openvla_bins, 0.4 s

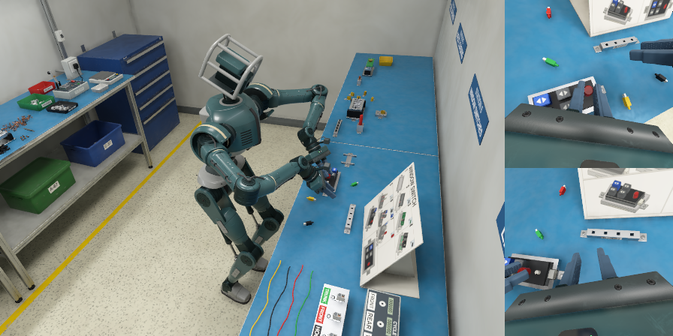R 339 105 1539, 73 57 38, -5 59 -81, 31. L 348 25 1660, 49 87 -6, -78 40 -48, 17. Base. Camera 1101, -6 -81 -59

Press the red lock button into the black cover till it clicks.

128 128 128 128 128 128 72 125 129 128 128 127 127 0 128 128 128
